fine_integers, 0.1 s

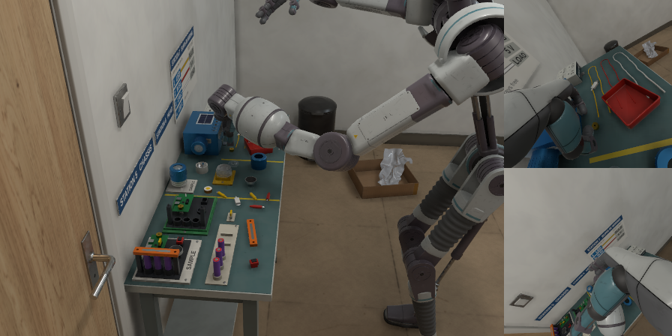R 603 26 1373, 46 73 -51, 70 -65 -30, 119, tips 21 -14 152, 30 130 154, 6 130 155. L 782 -126 845, 0 0 -100, -18 98 0, 16, tips 24 -33 134, 26 -84 135, 9 -55 93. Base. Camera 504 1614 1807, 10 -85 -52, -99 -11 -1
60322,2584,137271,-21765,-7334,-10072,11900,2128,-1356,15191,2995,12957,15361,574,13025,15452,78183,-12556,84479,-2904,31265,36,1565,2402,-3308,13352,2577,-8359,13519,880,-5467,9272,0,0,0

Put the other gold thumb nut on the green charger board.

60346,2539,137246,-21763,-7330,-10068,11900,2124,-1353,15192,2996,12954,15362,572,13022,15453,78195,-12655,83279,-2922,31261,38,1515,2463,-3301,13361,2595,-8362,13517,881,-5468,9284,4,-3,0
